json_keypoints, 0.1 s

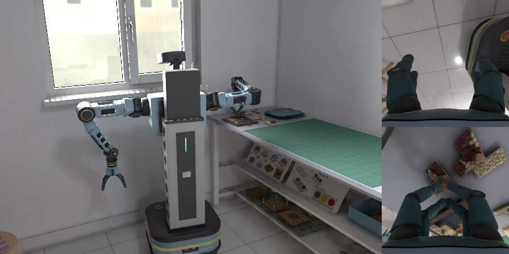R 388 -522 786, 0 0 -100, -50 -87 0, 7, tips 19 -13 131, 19 10 131, -19 7 131, -19 -4 131. L 101 394 458, 0 0 -100, 0 -100 0, 112, tips 19 66 131, 19 -66 131, -19 -66 131, -19 66 131. Base. Camera -1837 407 1365, 93 -24 -28, -26 -97 -2
{"right": {"points": [388.3, -522.7, 906.4, 395.2, -510.9, 786.4, 381.7, -534.1, 786.4], "thumb": [18.6, -13.0, 130.7], "index": [18.6, 10.1, 130.7], "middle": [-18.6, 7.0, 130.5], "ring": [-18.6, -4.5, 130.7]}, "left": {"points": [101.1, 393.9, 577.6, 100.9, 328.0, 457.6, 100.9, 459.7, 457.6], "thumb": [18.6, 66.1, 131.1], "index": [18.6, -66.1, 131.0], "middle": [-18.6, -66.1, 131.0], "ring": [-18.6, 66.1, 131.0]}, "base": [0.0, 0.0, 0.000]}

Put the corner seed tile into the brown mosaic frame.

{"right": {"points": [360.2, -521.5, 932.1, 365.5, -512.7, 812.1, 355.4, -530.1, 812.1], "thumb": [18.6, -5.2, 127.9], "index": [18.6, -1.7, 125.9], "middle": [-18.6, -3.1, 125.9], "ring": [-18.6, 7.2, 124.9]}, "left": {"points": [100.9, 394.0, 577.6, 100.9, 328.0, 457.6, 100.8, 459.7, 457.6]}}
